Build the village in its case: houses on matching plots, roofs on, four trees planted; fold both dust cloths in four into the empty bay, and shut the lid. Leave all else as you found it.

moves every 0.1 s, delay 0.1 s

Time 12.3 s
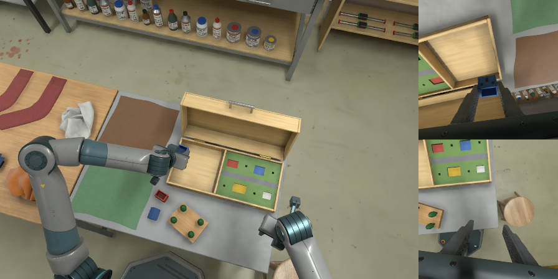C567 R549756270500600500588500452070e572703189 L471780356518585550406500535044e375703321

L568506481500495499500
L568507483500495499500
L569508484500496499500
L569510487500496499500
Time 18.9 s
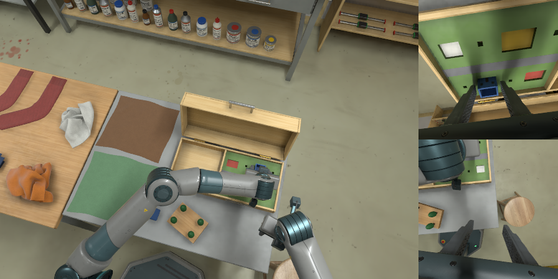C567 R549756270500600500588500452070e572703189 L551804345513585551403500525059e458730306

L491465490
L483459487499502500500
L466463486498504500500
L449473487497506501500
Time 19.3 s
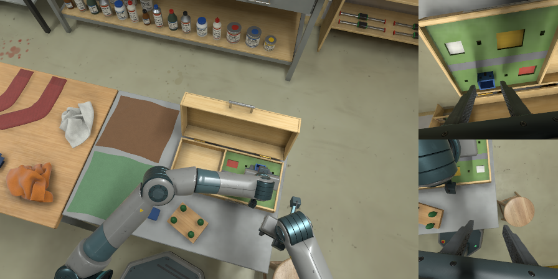C567 R549756270500600500588500452070e572703189 L548795342513585551403500525059e456725305

L436484487496508501500
L429490487496508501500
L427494487496509502500
L426495487496509502503
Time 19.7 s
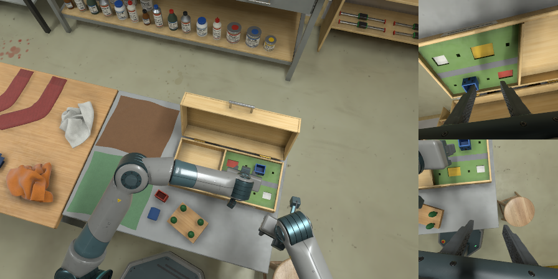C567 R549756270500600500588500452070e572703189 L527789338517587547406500534059e433711314

L426496487496509502500e430481521
L425496487496509502500e428485519
L425497486495509502500e428488516
L425498486495508502500
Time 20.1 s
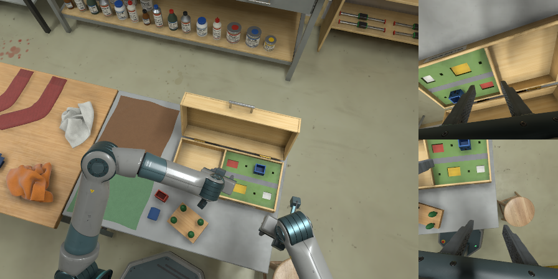C567 R549756270500600500588500452070e572703189 L505788333521588542410500543062e410705319

L426500484496507502500
L427503482497506502500
L428506479498505502500
L428509477
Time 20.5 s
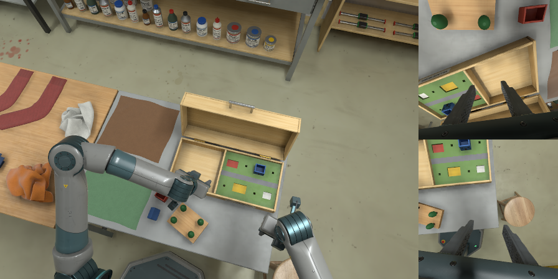C567 R549756270500600500588500452070e572703189 L483788328522590538413501550062e389703322

L429512475e441502500
L431514473e444502498
L434515473499500501500e448504496
L438514474e451506496
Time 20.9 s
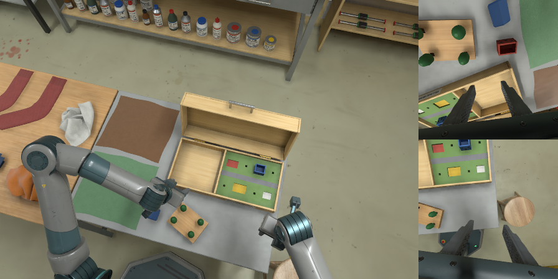C567 R549756270500600500588500452070e572703189 L465792321523590537414501551062e375704322

L445513477e456507496
L457510482e466506497
L472506489499500501500e479505498
hold
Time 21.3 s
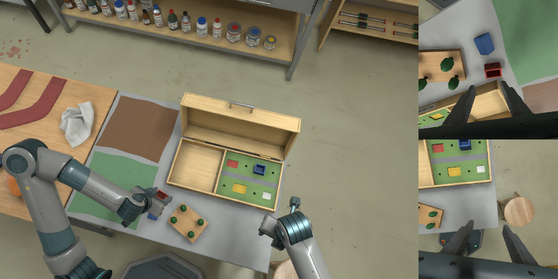C567 R549756270500600500588500452070e572703189 L449795314523590537414501551062e361705320

hold
hold
hold
hold
L499503500497500502500
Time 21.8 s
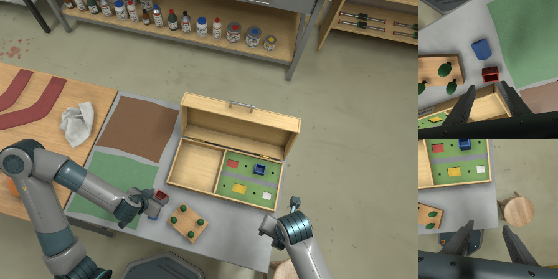C567 R549756270500600500588500452070e572703189 L447796314522591536414501551062e358706320

L499508502494500504500
L498514504489500506500
L497518506487500508500
L497522507485500509500
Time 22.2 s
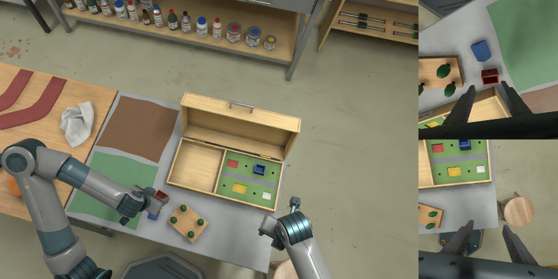C567 R549756270500600500588500452070e572703189 L446799315518594529414500551062e358708321

L497525506486500509500
L498525505490500507500e510516515
L499523502494501504500e510512511
L499519500
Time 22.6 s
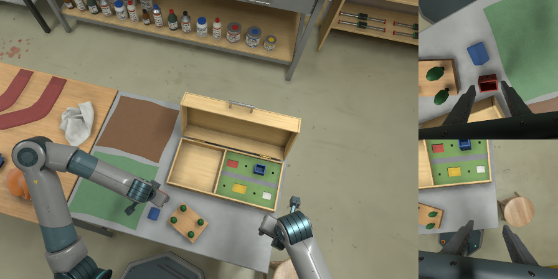C567 R549756270500600500588500452070e572703189 L446806317510598516414500551062e360714326

L499514499
L499509499500500500500
hold
hold
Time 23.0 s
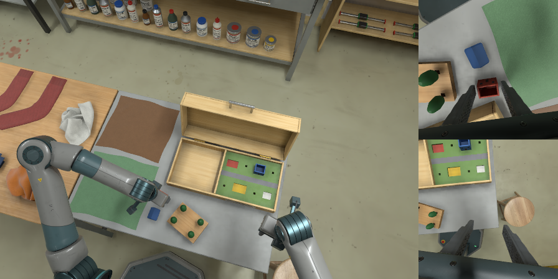C567 R549756270500600500588500452070e572703189 L446811317509599514414500552062e363716328

hold
hold
L499500500500500500495
hold
L499499500500500500495
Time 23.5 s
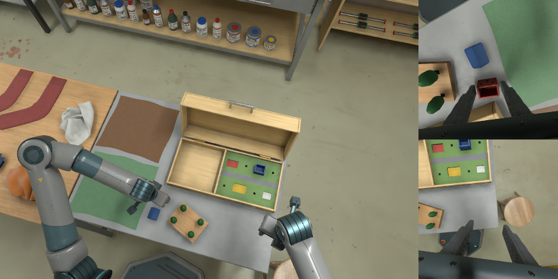C567 R549756270500600500588500452070e572703189 L446811317509599515414500552057e363716328

hold
L500499499500500500495
hold
L500499499500500500495
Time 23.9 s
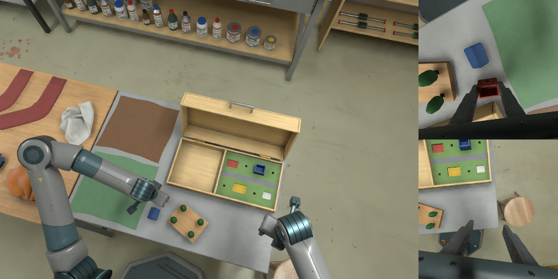C567 R549756270500600500588500452070e572703189 L446811317509599514414500552048e362716328

hold
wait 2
L499490499
L499480499
L500465500
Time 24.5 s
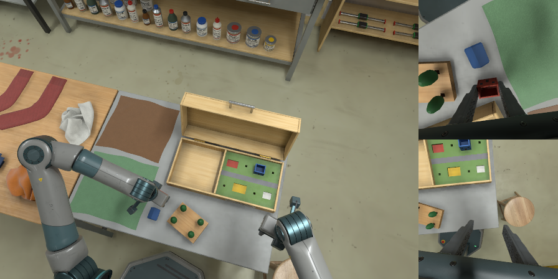C567 R549756270500600500588500452070e572703189 L446810317509599514414500552048e362716328

L503455501500499500500e493482486
L515452506500498500500
L530456512500496500500
L546468518500495500500
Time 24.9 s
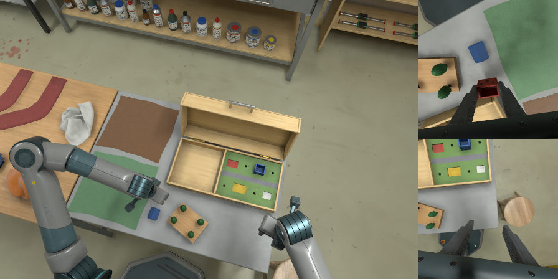C567 R549756270500600500588500452070e572703189 L447799317509599515414500551048e360712325

L556479522500493500500
L561488525500493500500e561493502
L563491526501493500500
L564493526501493499500
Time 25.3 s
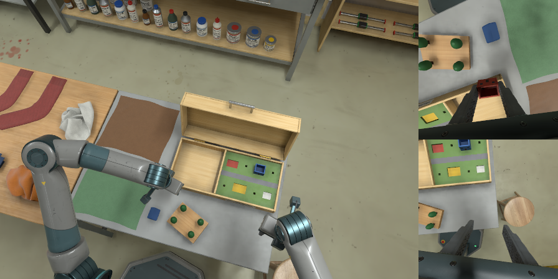C567 R549757270500600500588500452070e572703189 L464790325507599514411500545048e379707325

L564493526501492499500
L564494526501492499500
L564494527501492499500
L564494527501492499500
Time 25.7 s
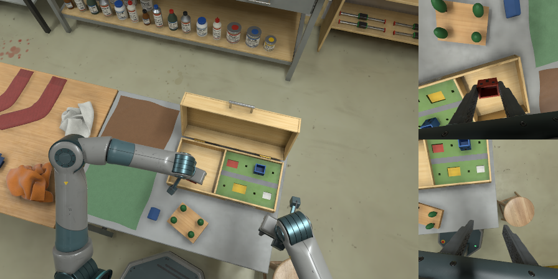C567 R549756270500600500588500452070e572703189 L482789332506599515408500538048e394708325

L564494527501493499500
L564496527501493499500
L562500528502493499500
L556509528502494499500
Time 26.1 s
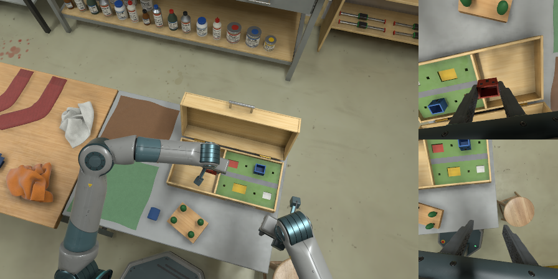C567 R549756270500600500588500452070e572703189 L504787342504599515405500530048e419714323

L548519528
L536527524
L525531520501499499500
L514530513
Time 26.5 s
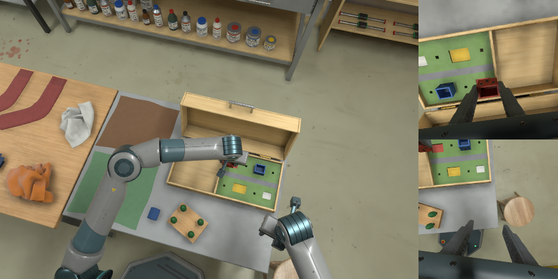C567 R549757270500600500588500452070e572703189 L518791349503599516403499526048e431720321

L507525507e511515502
L502517502
hold
hold
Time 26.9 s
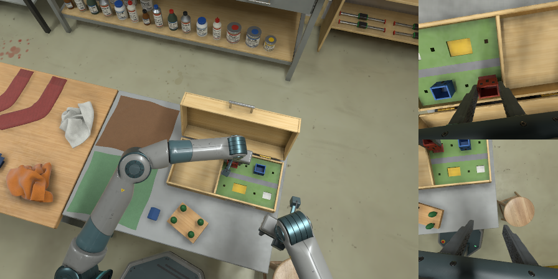C567 R549756270500600500588500452070e572703189 L522800352504599516403500525048e436726322

hold
hold
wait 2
L498501500
L498503500
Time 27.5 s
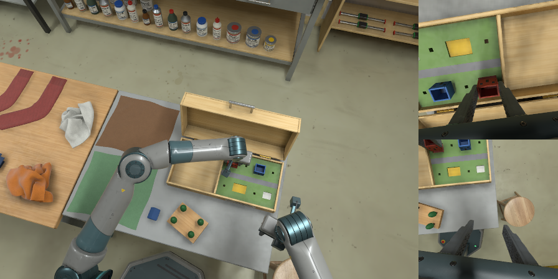C567 R549756270500600500588500452070e572703189 L522801352504599516403500525048e436726322

L498504500
L498504500
L499504500
L499504500
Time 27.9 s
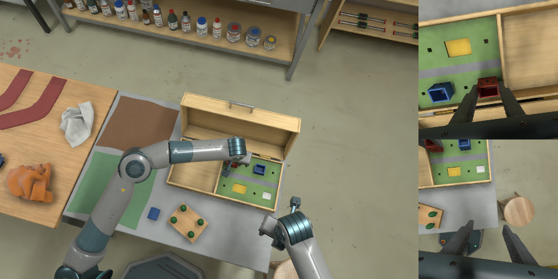C567 R549756270500600500588500452070e572703189 L522802353504599516403500525048e436727323

L499505500
L499505500
L498505500
L498504500
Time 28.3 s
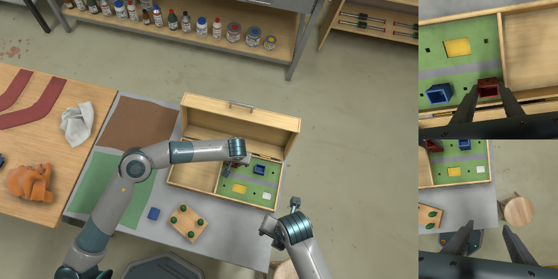C567 R549756270500600500588500452070e572703189 L522804353504599516403500525048e436727323

L498504499
L498504499
hold
L499499500
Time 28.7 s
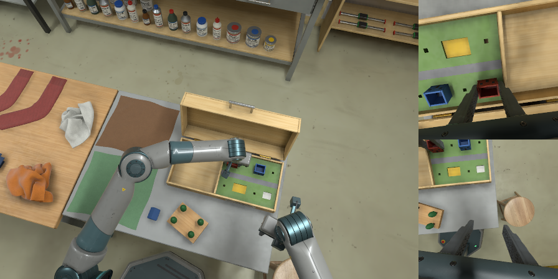C567 R549756270500600500588500452070e572703189 L522805353505598517403500525048e436728323

hold
hold
hold
hold
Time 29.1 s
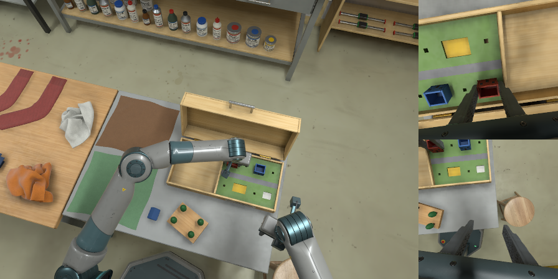C567 R549757270500600500588500452070e572703189 L522805353504599516403500525048e436728323

hold
L498499499500500500510
L498499499500500500508
hold
L497499500
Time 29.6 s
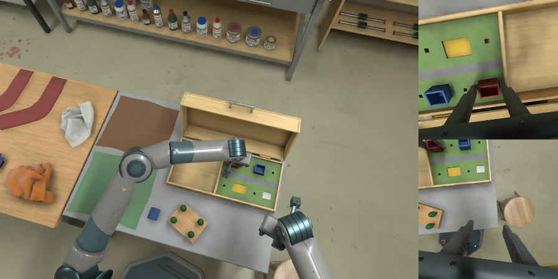C567 R549757270500600500588500452070e572703189 L522805352504599516403500526057e436728323

hold
hold
hold
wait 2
R497496507501503501497 L497490498
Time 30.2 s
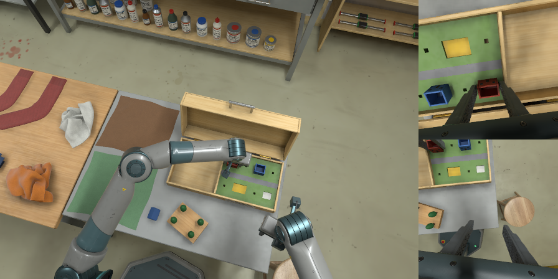C567 R549756270500600500588500452070e572703189 L522805353504599516403500525055e436728323

R495493516503505502494 L497479495
R492488527504509504500 L495464492
R490484536506512506495 L490454490500502500500
R489481544507515507500e490492526 L478453490499507500500
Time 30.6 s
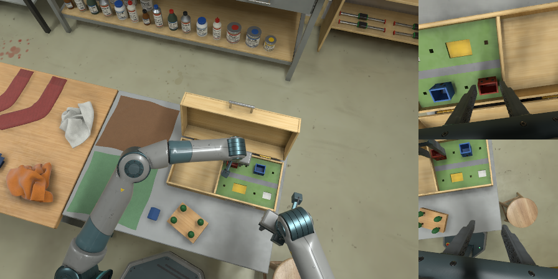C567 R548754276497600504584505446059e571702193 L521797351504599516403500526056e434724322

R488479550508518508495e488491528 L465457492499514501500
R487477554509519508500e486491530 L452467495498519501500
R486477556509519509496e486493531 L445476498498523502500
R487478556510519509500e486494530 L442483499497524502500
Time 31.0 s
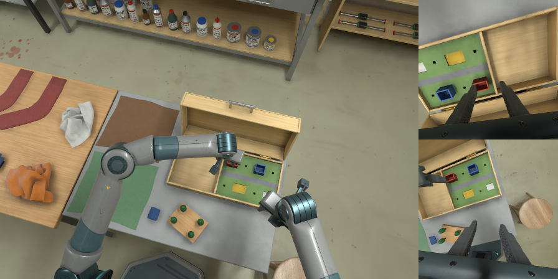C567 R544747292489599513571517432050e566699201 L509786349506599515409500541056e421716324

R487479557510519508496 L441487499497525502500
R488480557511520507500 L441488499497525502500
R487481557511520506497 L440488499498525502500
R486482557511520506500 L440488500498525502500
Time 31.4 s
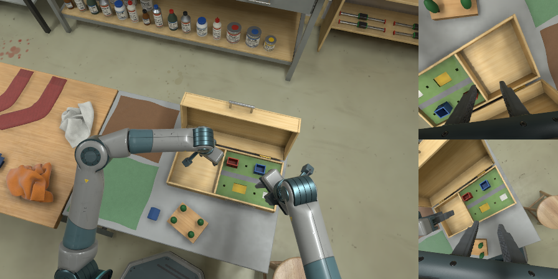C567 R541742307485596524556528422043e563697208 L494782349508599511421499561056e406715328

R485484557512520505497e480493528 L440489500498525502500
R485486557512520504500e478492527 L441489501497525503500
R485488557512520503500e476491527 L442490502497525503500
R485489557513520502500e475492527 L443491504498525503500
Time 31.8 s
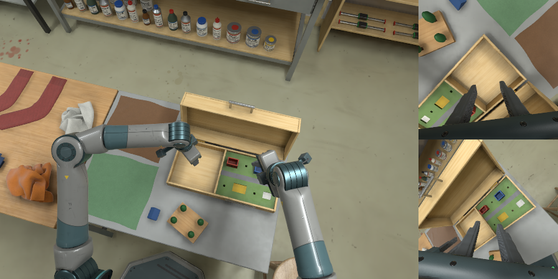C567 R536737327487591539535541416040e555695218 L473779349508599506443499582056e384717331

R485490556513520502495e473492528 L444493505499524503500
R485490556513520501500e471493529 L445494506499524503500
R486490556513520501500e469494531 L446494507499524503500
R486491555512519501500e472499534 L447494508499525503500
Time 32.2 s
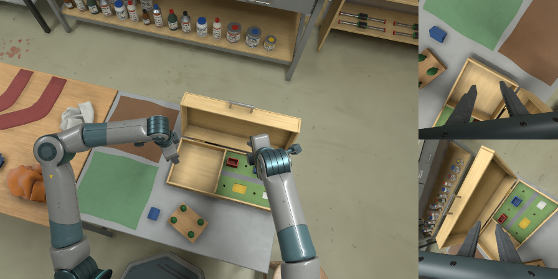C567 R532735343494586551518551416035e549692224 L459777351507600504463499593056e373719332

R487491555513520501496e471502535 L447495509499525503500
R486491555513520501500e468503537 L447495509500525504500
R486491554513520501500e463503537 L448495509500525504500
R487491552512519501500e465507539 L450495508500524504500
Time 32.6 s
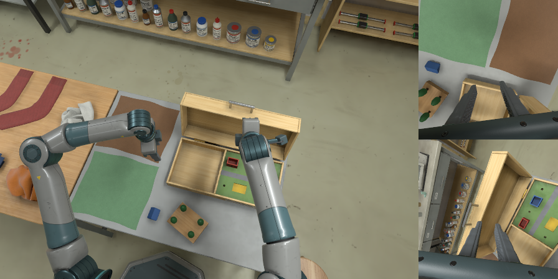C567 R528732360505579561500561421031e539692234 L442776354505600501489499599056e359723332

R488492549511517501497e467510539 L453495508499522503500
R493499543509514501500e473514537 L458496507499520503500
R497507538507510501500e478516533 L464496506500517503500
R501511529e486516527 L472497504500514502500
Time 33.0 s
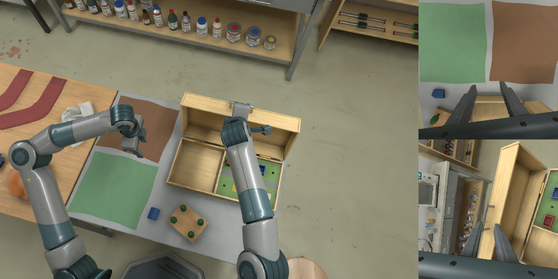C567 R524731377516572567484569429028e527695248 L426775357502600500515500599056e347728330

R503513520e492515521 L479497502500510502500
R503508511e497511513 L487498501500506501500
Re499508508 L493498500
hold
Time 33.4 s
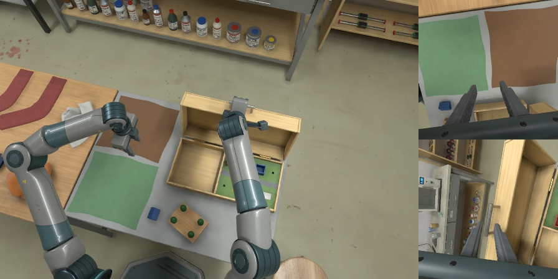C567 R524735382517571568483570431028e525698252 L421774358501600500524500597056e344729329

hold
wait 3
R501499498 L501499498
L502499497
hold
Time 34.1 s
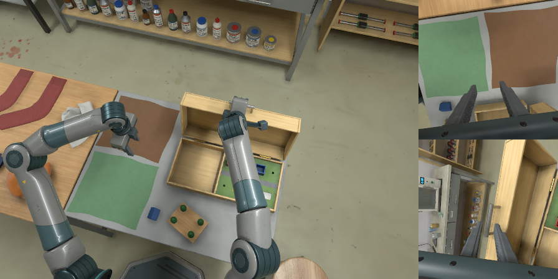C567 R524735383517571568483570431028e525698252 L421774358500600500524500597056e344729329

hold
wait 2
R502502500
R503505503
R504509508e503514512
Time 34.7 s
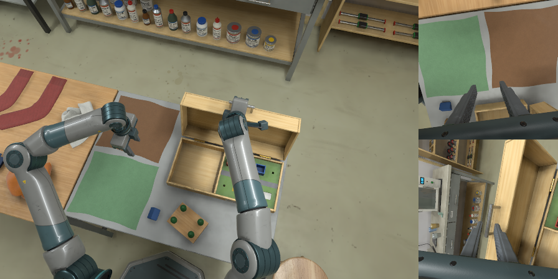C567 R525735383517571568483570431028e525699252 L421774357500600500524500597056e344729329

R504512511e505519516
R504515514e504521518
R506516514501501500500e502520518
R505515514
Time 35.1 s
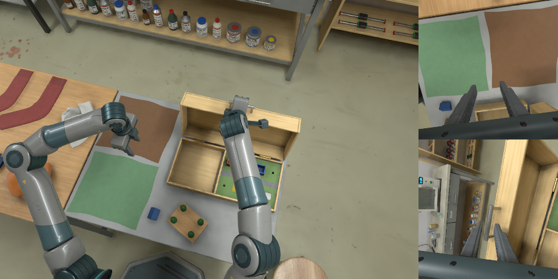C567 R526739386517571568483570431028e526702256 L421774357500600500524500597056e344729329

R504513512
R504511509
R503508506
R503504503
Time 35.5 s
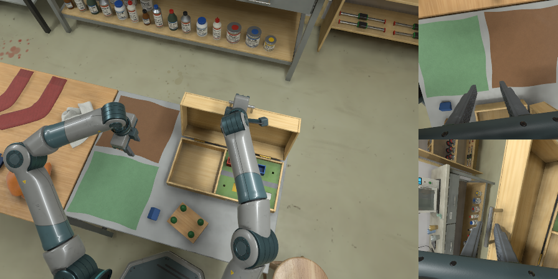C567 R527744391518571569482571432028e526707260 L421774357500600500524500597056e344729329

hold
hold
hold
hold
R500499498500500500497
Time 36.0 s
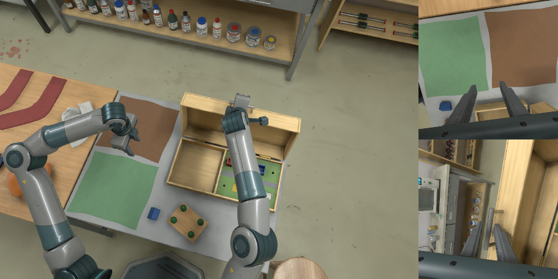C567 R527744392518570569482571432028e526708261 L421774357500600500524500597056e344729329

hold
R500499498500500500497
hold
R500499498500500500497
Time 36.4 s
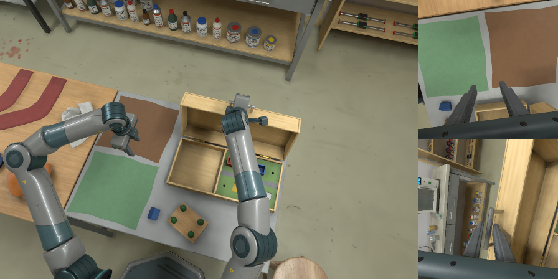C567 R527744391518571569482571432023e526708261 L421774357500600500524500597056e344729329

hold
R501499498500500500497
hold
R501499499500500500497
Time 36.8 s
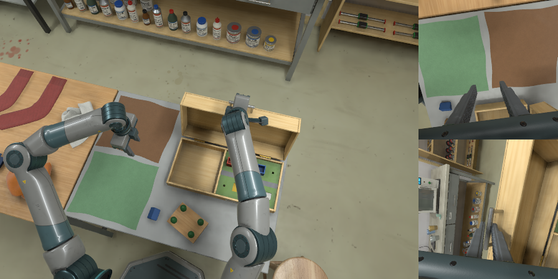C567 R527744391518571569482571432017e526708261 L421774357500600500524500597056e344729329

hold
R500499499501500500497
hold
R501498499501500500497
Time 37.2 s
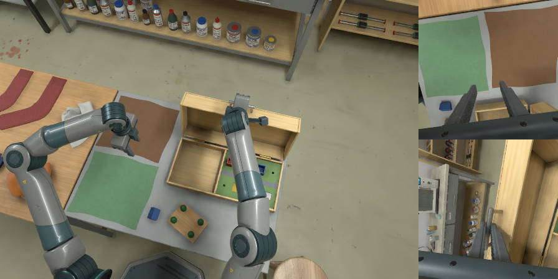C567 R527745391518571569482571432012e526708261 L421774357500600500524500597056e344729329

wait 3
R499496493500499500500
R497494486
R494491475499499500500
R491490466
